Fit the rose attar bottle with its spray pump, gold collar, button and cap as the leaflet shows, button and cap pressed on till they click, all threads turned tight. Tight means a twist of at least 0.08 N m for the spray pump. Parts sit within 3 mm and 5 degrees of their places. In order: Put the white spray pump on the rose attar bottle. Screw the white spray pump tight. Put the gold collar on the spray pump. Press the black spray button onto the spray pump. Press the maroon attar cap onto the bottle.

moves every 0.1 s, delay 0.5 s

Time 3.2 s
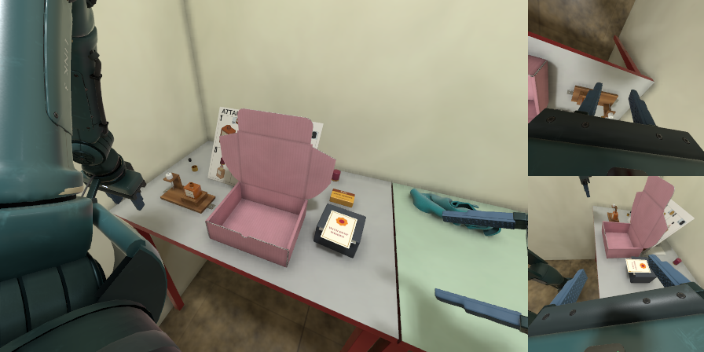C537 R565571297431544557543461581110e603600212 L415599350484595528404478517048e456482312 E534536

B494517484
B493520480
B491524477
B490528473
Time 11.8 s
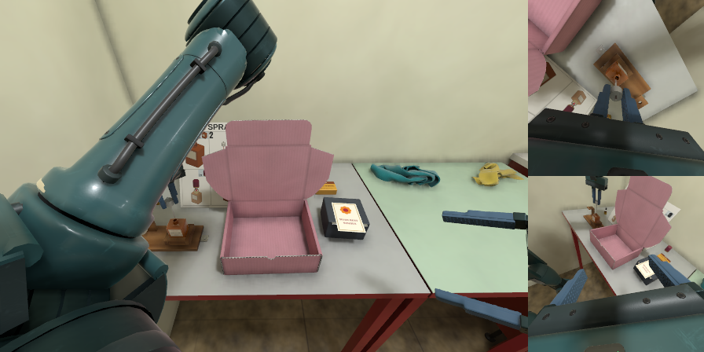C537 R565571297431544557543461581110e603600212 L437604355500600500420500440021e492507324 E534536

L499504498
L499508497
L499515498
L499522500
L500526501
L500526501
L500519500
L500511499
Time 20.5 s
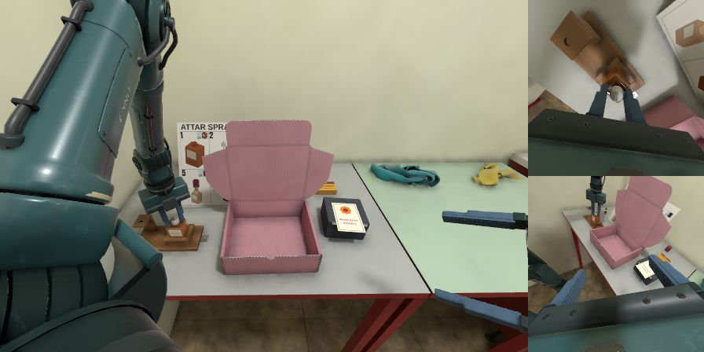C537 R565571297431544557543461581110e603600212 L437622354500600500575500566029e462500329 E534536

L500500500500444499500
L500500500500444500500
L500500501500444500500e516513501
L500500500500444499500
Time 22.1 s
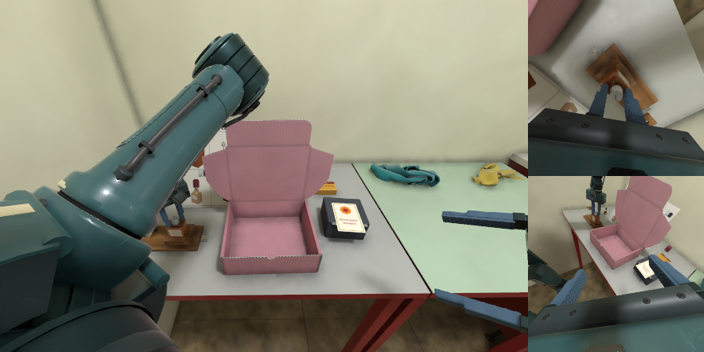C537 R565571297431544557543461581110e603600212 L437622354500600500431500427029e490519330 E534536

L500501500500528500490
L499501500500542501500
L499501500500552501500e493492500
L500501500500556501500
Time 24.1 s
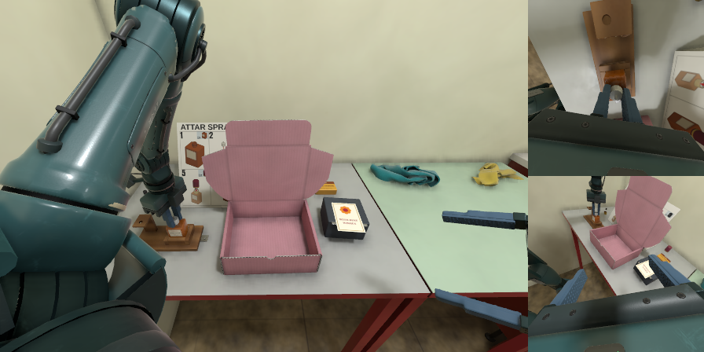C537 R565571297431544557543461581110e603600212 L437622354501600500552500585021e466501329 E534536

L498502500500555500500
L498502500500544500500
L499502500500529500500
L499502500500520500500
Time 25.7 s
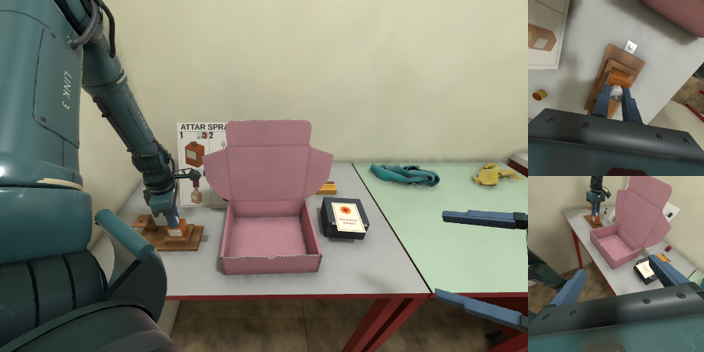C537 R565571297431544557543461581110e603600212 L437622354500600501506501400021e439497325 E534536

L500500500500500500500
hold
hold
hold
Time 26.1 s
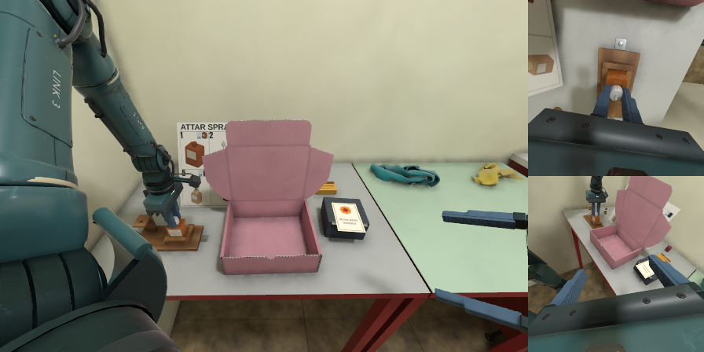C537 R565571297431544557543461581110e603600212 L437622354500600500491500400021e438497324 E534536

L500500500500499500510
L500500500500500500508
hold
hold
hold
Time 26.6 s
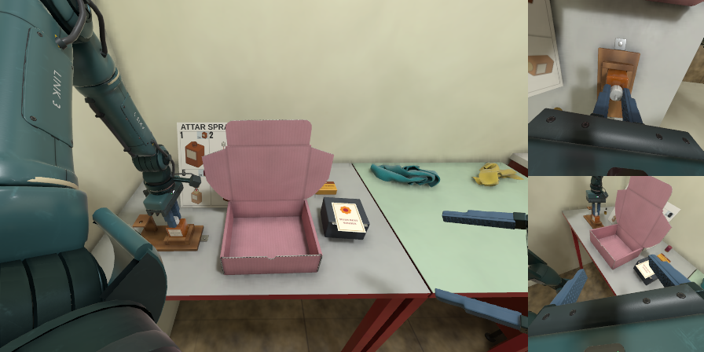C537 R565571297431544557543461581110e603600212 L437622354500600500491500400021e439497324 E534536

L499501500500489500500
L499502499500474500500
L499501499500460500500
L500500499500450500500
L500500500500445500500
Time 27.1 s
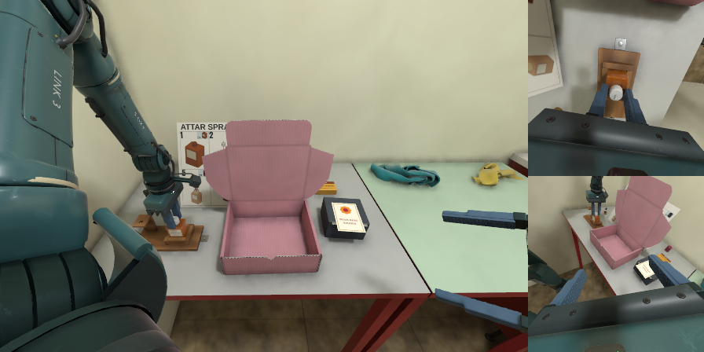C537 R565571297431544557543461581110e603600212 L437622354500600500491500400029e439497324 E534536

L500500500500444499500
L500500501501444499500
L500500500500444500500
L500500500500444500500
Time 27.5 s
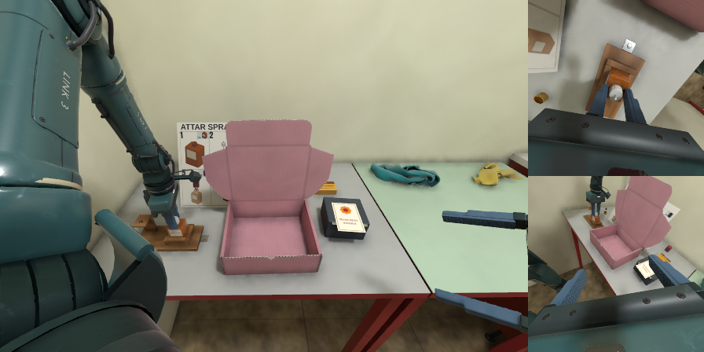C537 R565571297431544557543461581110e603600212 L437622354500600500536500407029e444497326 E534536

L500500500500444500500
L500500500500444499500
L501499501501444499500
L500499500500444500500
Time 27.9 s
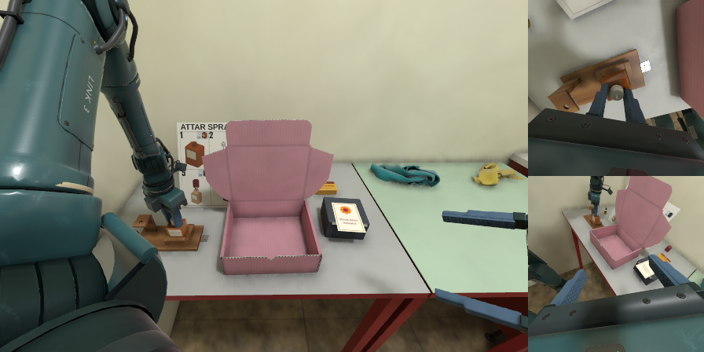C537 R565571297431544557543461581110e603600212 L437622354500600500594500467029e452498327 E534536

L500500500500444500500
L500500501500444499500
L501500500500444499500
L501500500500444500500
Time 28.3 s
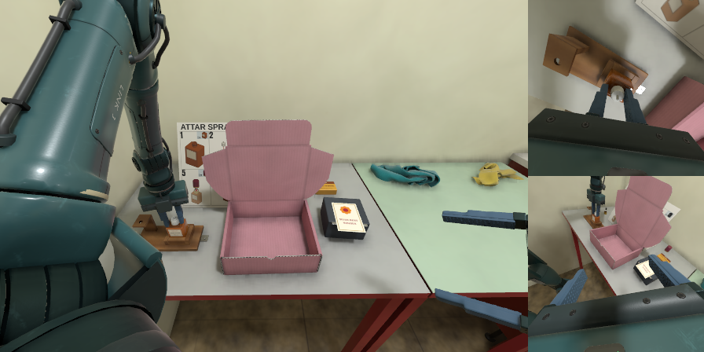C537 R565571297431544557543461581110e603600212 L437622354500600500586500551029e461500329 E534536

L500500500500444500500
L500500500500444499500
L500500500500444499500e513511501
L500500500500443499500
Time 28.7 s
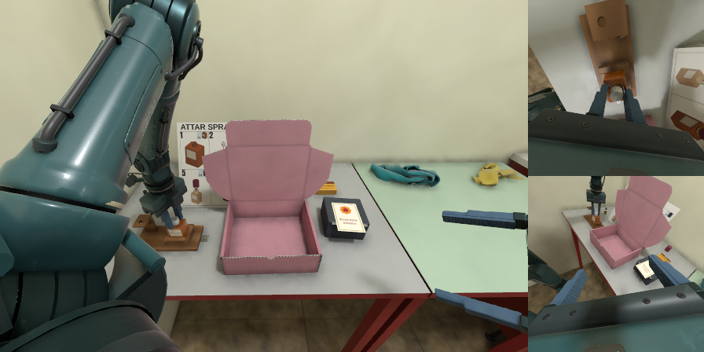C537 R565571297431544557543461581110e603600212 L437622354500600500518500598029e473505330 E534536

L500500500500443499500
L500500500500444500500
L500500500500444500500e510508499
L500500500500443499500
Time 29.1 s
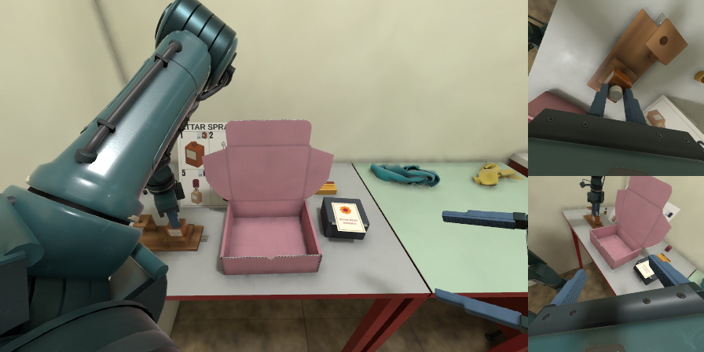C537 R565571297431544557543461581110e603600212 L437622354500600500437500577029e482511330 E534536

L500500500500443499500
L500500500500449499500
L500501500500457499485e503504500
L500500500500472500500
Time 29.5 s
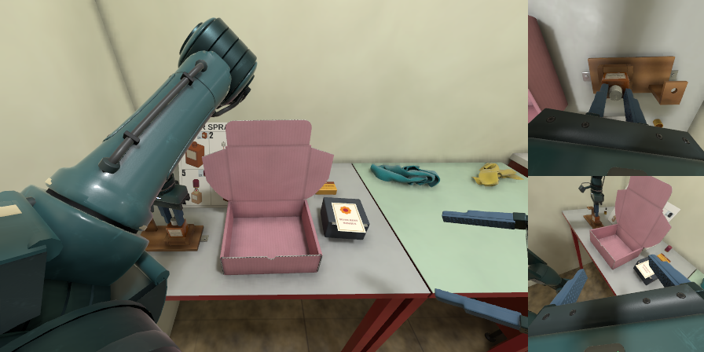C537 R565571297431544557543461581110e603600212 L437622354500600500400500502029e487516330 E534536

L500500500500488500500
hold
hold
L500500500500510500500
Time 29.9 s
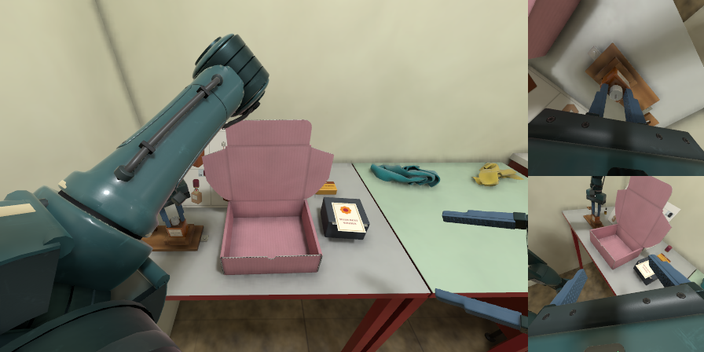C537 R565571297431544557543461581110e603600212 L437622354500600500429500429029e490519330 E534536

L500500500500525500490
L500500500500540501500
L500500500500550501500e493491500
L499500500500555501500
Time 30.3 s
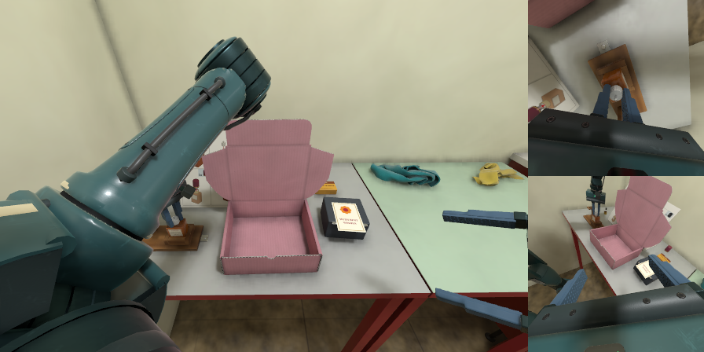C537 R565571297431544557543461581110e603600212 L437622354500600500443500418021e490519330 E534536

L499500500500557500500
L499500500500557501500
L500500499500556501500e489489500
L499500499500556501500
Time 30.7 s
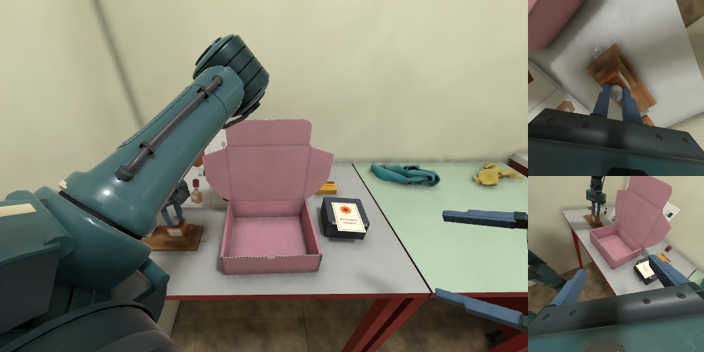C537 R565571297431544557543461581110e603600212 L437622354500600500413500451021e488517330 E534536

L499500500500557501500
L499500500500557501500
L499500500500556501500e482487499
L499500500501556501500
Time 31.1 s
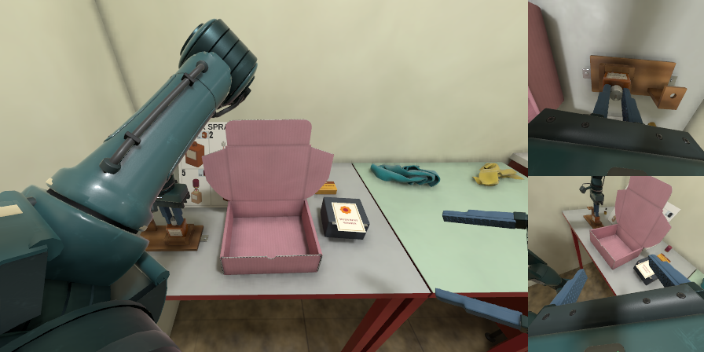C537 R565571297431544557543461581110e603600212 L437622354500600500406500534021e484513331 E534536

L499501500501557501500
L499501500500557501500
L498501500500556501500
L498501500500556501500
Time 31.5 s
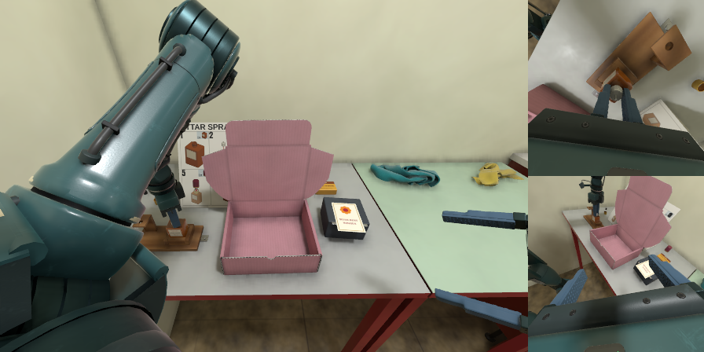C537 R565571297431544557543461581110e603600212 L437622354500600499465501594021e477508330 E534536

L498501500500557501500
L499501500500557500500
L499501500500556500500
L499501500500556501500
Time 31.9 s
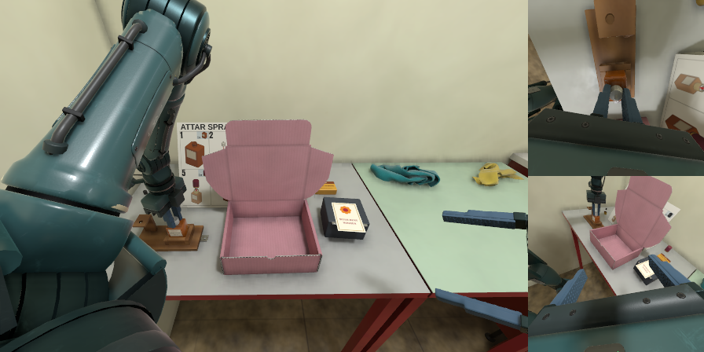C537 R565571297431544557543461581110e603600212 L437622354500600499549500587021e468503330 E534536

L499501499500556500500
L499501499500556500500
L498501499500557500500
L500500500500486500500
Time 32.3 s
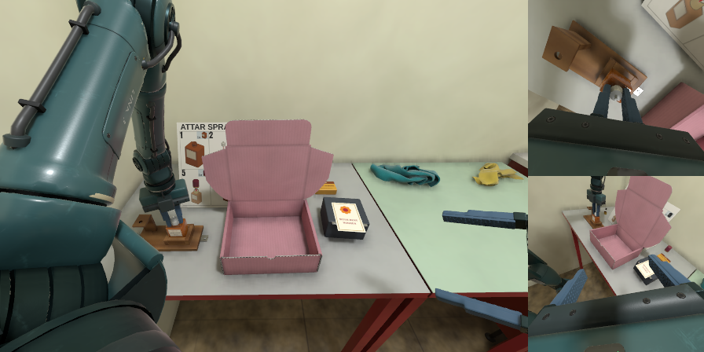C537 R565571297431544557543461581110e603600212 L437622354500600499598500519021e458499328 E534536

hold
hold
L500500501500499500500
hold
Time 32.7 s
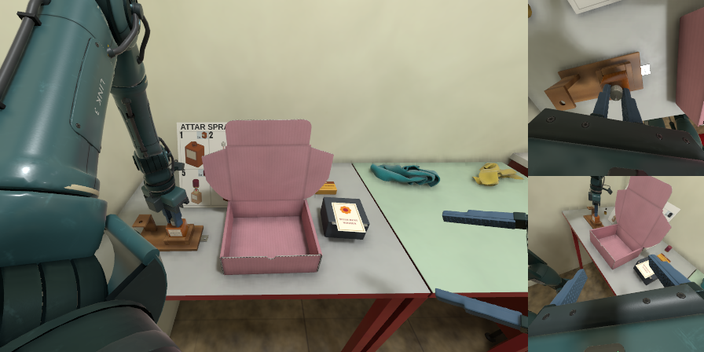C537 R565571297431544557543461581110e603600212 L437622354500600500579500439022e448497327 E534536

L500500501500503500500
L499500501501513500500
L499500501501524500500
L500500501501532500500
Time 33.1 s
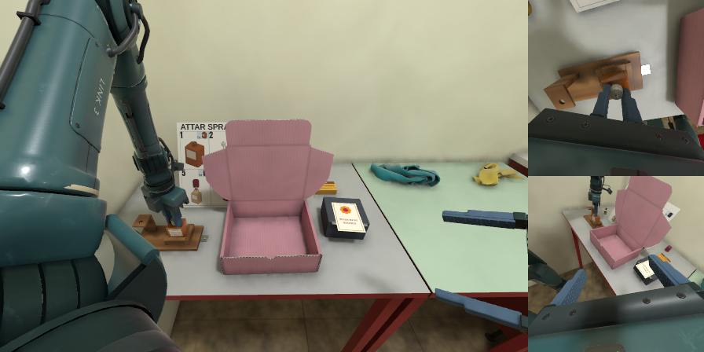C537 R565571297431544557543461581110e603600212 L437622354500600500591500458021e452498327 E534536

L500500502501535501500
L500500501500532501500
L499500500500526500500
L499500500500514500500
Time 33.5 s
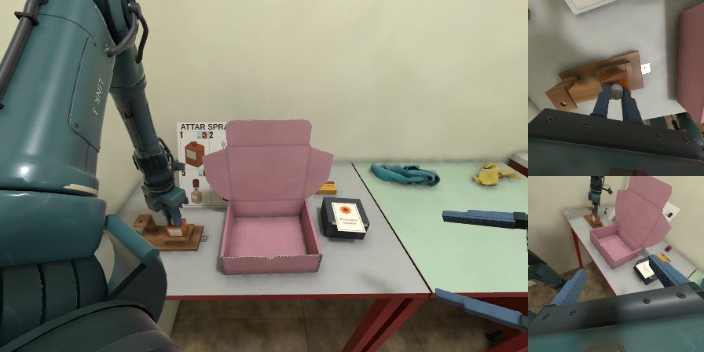C537 R565571297431544557543461581110e603600212 L437622354500600500584499446021e449498327 E534536

hold
L498500500500502501500
hold
L498500500500501501511
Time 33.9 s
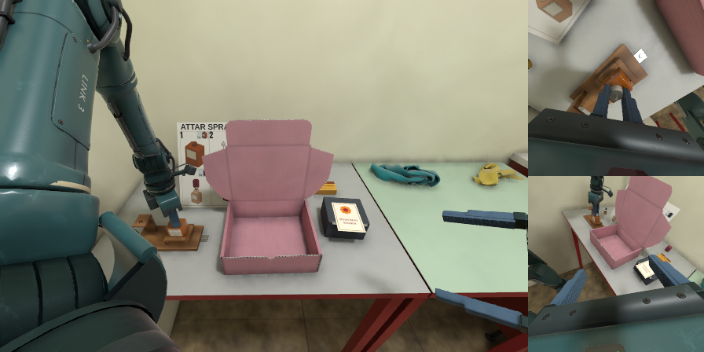C537 R565571297431544557543461581110e603600212 L437622354500600500550500414021e444497326 E534536

hold
hold
hold
hold
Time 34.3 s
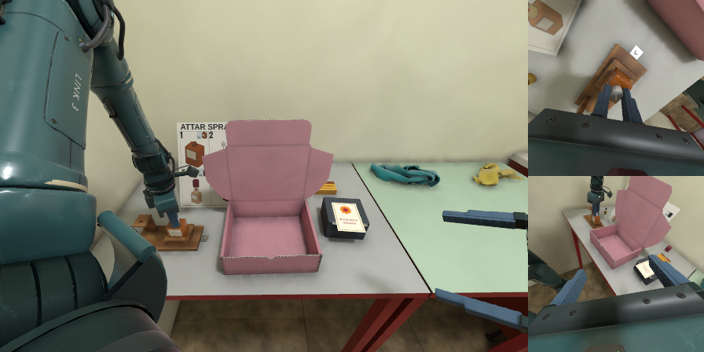C537 R565571297431544557543461581110e603600212 L437622354501600500544500410021e444497326 E534536

hold
L500494500501496500512
L500487500502492500500
L499480502503487501500
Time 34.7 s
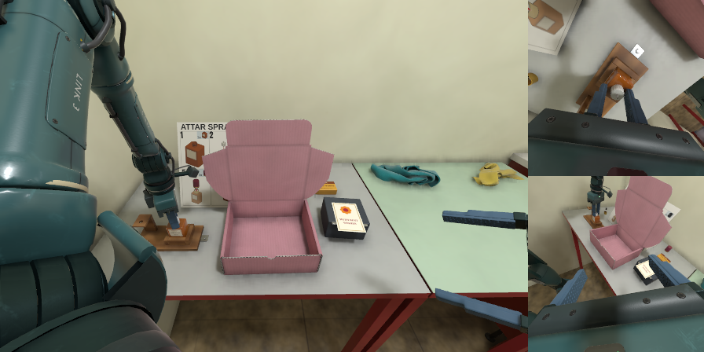C537 R565571297431544557543461581110e603600212 L437622354500600500543500410032e445497326 E534536

L496476505505482501500
L492477510506476501500
L486483517507472500500
L480496525508470499500
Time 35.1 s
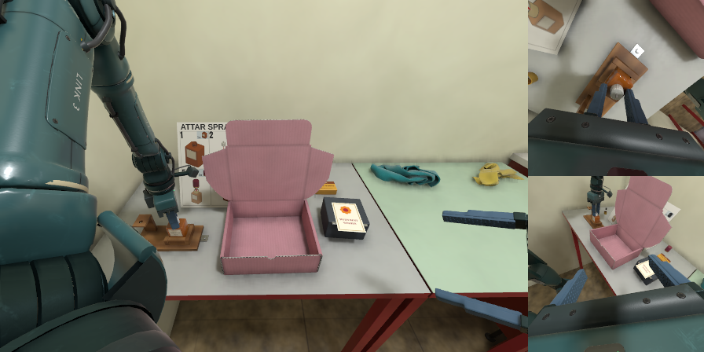C537 R565571297431544557543461581110e603600212 L437620354500600501546501411041e446495324 E534536

L474508531508470499500
L470517535508471499500
L469521537509471498500
L470522537510471497500
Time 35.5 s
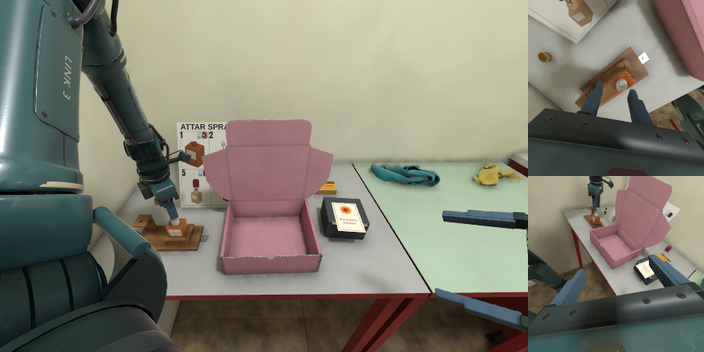C537 R565571297431544557543461581110e603600212 L434611358497600508571508430044e449489320 E534536

L470522537510472496500
L471521535510473495500
L474520532510474495500
L480518526509478496500
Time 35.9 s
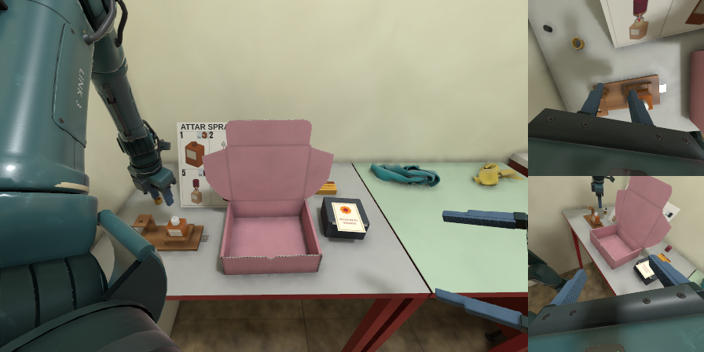C537 R565571297431544557543461581110e603600212 L422615372492598518595513471044e446499327 E534536

L486517519507483497500
L490517513505489498500
L493517508503494498500e498519505
L497510504e502511503
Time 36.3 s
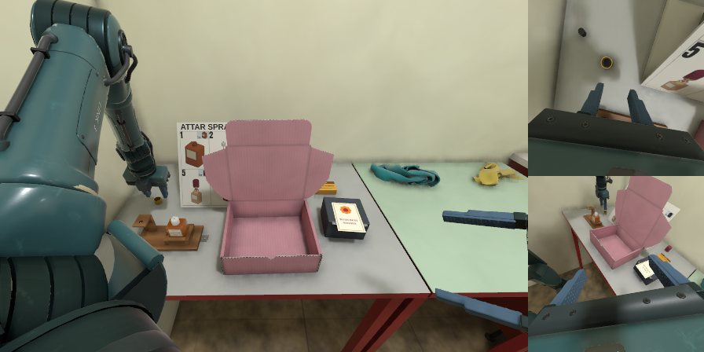C537 R565571297431544558543461581110e603600212 L409624387489595528599507515044e440514334 E534536

L500503501501500500500
hold
hold
hold
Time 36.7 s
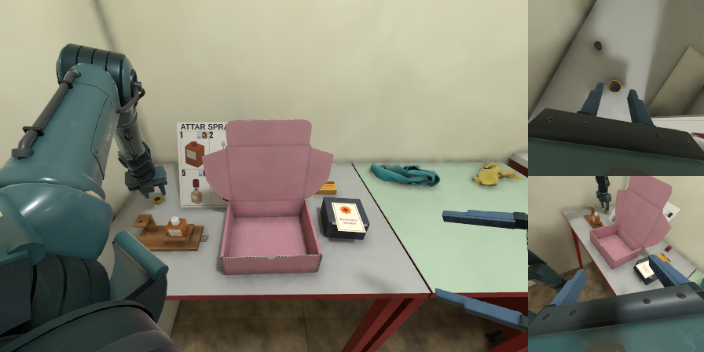C537 R565571297431544557543461581110e603600212 L403632395486593533593501538044e439524338 E534536

L500501500
L500502500
L500504501e505506503
L500506501e508507503
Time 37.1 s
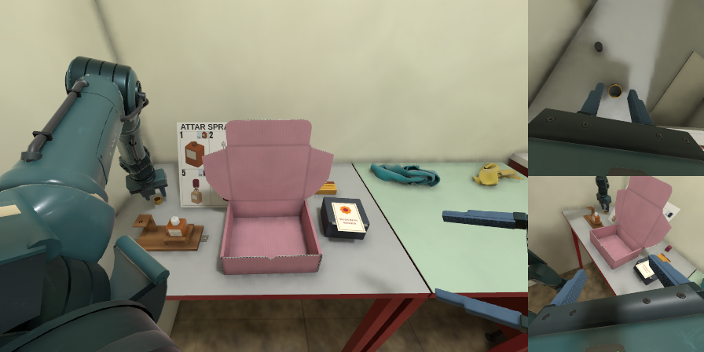C537 R565571297431544557543461581110e603600212 L403634396486593534592500539044e439525338 E534536

L501506501e506509504
L501505501e505506502
L500505501e504506502
L500506500e503507502
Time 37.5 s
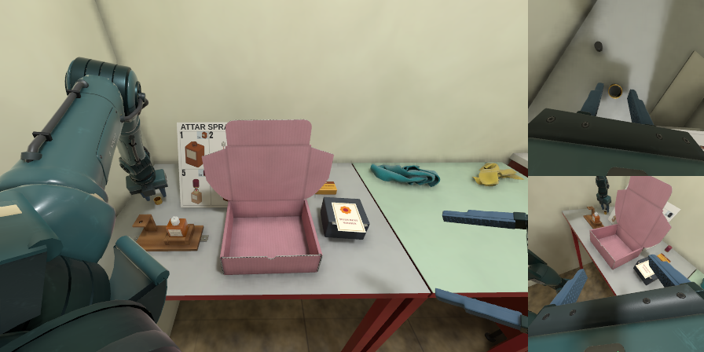C537 R565571297431544557543461581110e603600212 L403635396486593534592500539044e440526338 E534536

L500506500e502507502
L500505500e502505501
hold
hold
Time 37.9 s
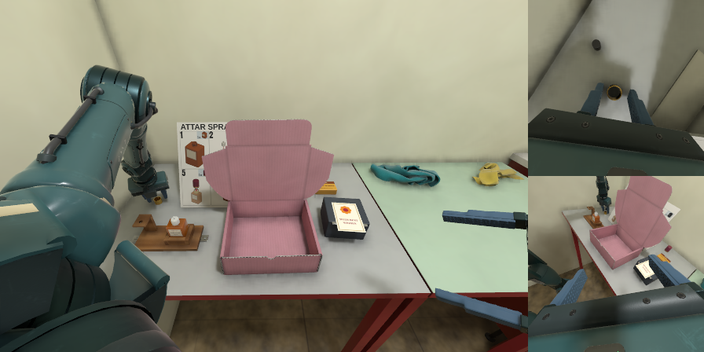C537 R565571297431544557543461581110e603600212 L403638396486593534592500539044e442529339 E534536

L500500500500500500460
L500500500500500500460
L500500500500500500460
hold
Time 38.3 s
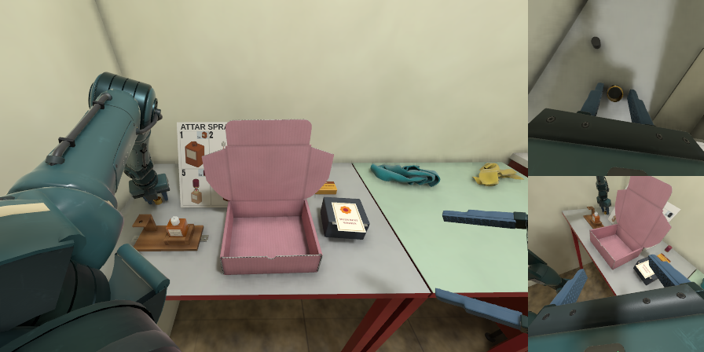C537 R565571297431544557543461581110e603600212 L403639396486593534592500539044e443531340 E534536

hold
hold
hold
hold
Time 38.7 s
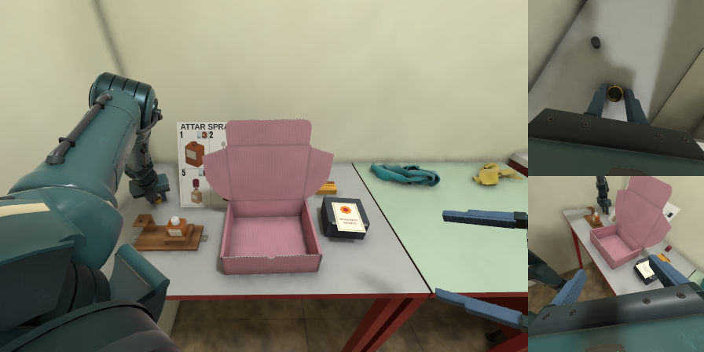C537 R565571297431544557543461581110e603600212 L403639396486593534592500539026e443531340 E534536

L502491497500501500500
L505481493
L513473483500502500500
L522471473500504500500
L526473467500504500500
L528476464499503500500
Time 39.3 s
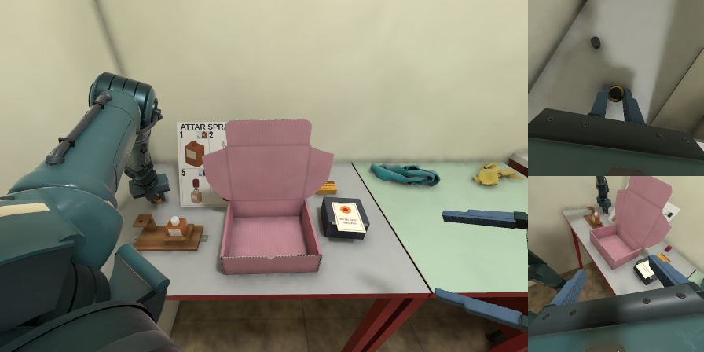C537 R565571297431544557543461581110e603600212 L403638395486593534593500538025e443529339 E534536

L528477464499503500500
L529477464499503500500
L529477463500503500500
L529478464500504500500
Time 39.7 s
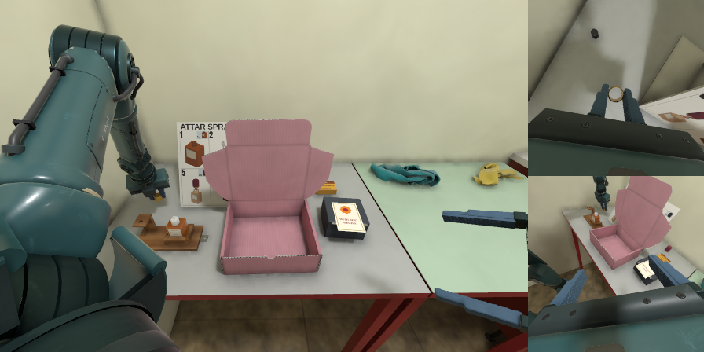C537 R565571297431544557543461581110e603600212 L412626385488593536594500533026e439510332 E534536

L529483464499504500500e487481475
L528490466499504500500e489488481
L519503477e490500494
L509513490500502500500e489511505
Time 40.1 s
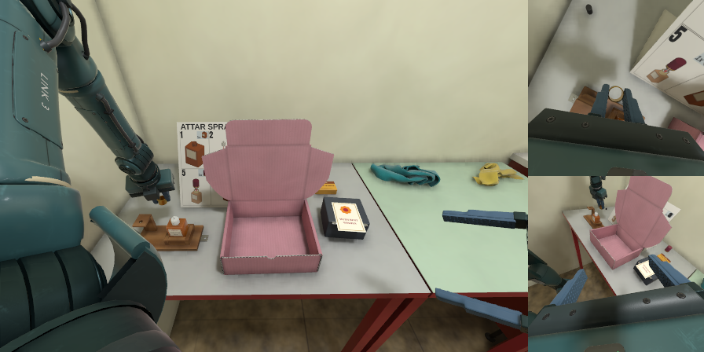C537 R565571297431544557543461581110e603600212 L425615370489593536596500529025e431495319 E534536

L503512497
hold
hold
hold
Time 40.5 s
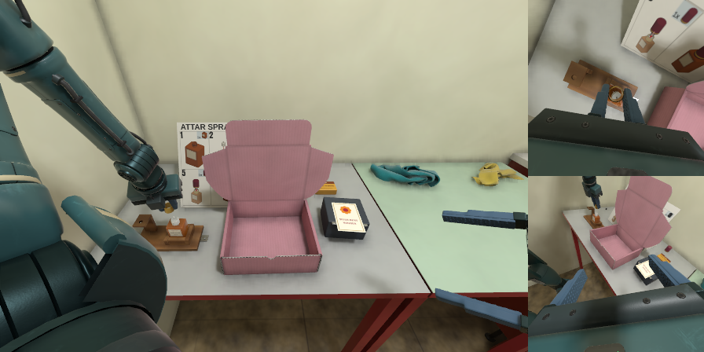C537 R565571297431544557543461581110e603600212 L436610356491593537597500523025e426490312 E534536

L500500500
hold
hold
L501501500
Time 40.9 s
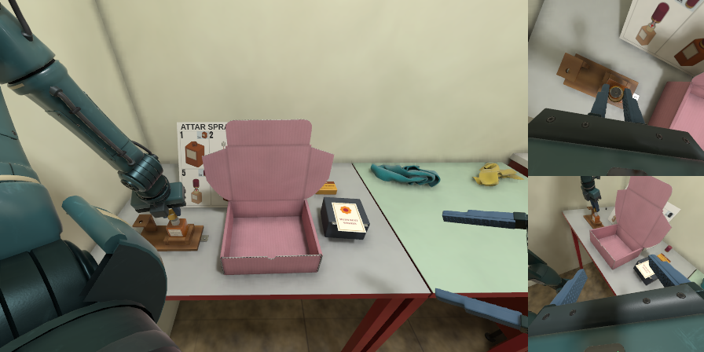C537 R565571297431544557543461581110e603600212 L436614355492593537597500522025e424492313 E534536

L502503501
L501504501
L501505500
L501506500
L500506500
L499506500
